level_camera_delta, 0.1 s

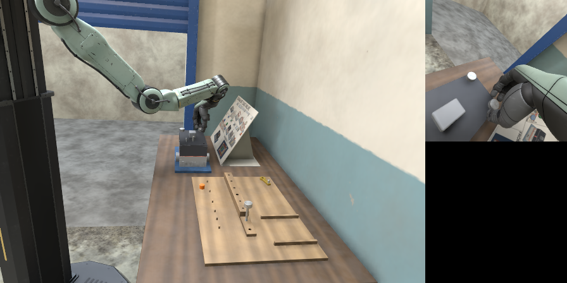R -32 402 1382, 0 100 0, -46 0 89, 30, tips 19 31 148, 31 80 150, 8 81 150, -13 48 79. Base. Camera 1343, 2 32 95, 100 -7 0

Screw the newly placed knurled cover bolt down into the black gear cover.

R501500501500500500496t500503500i500496500m500497500r500500500 B500500500
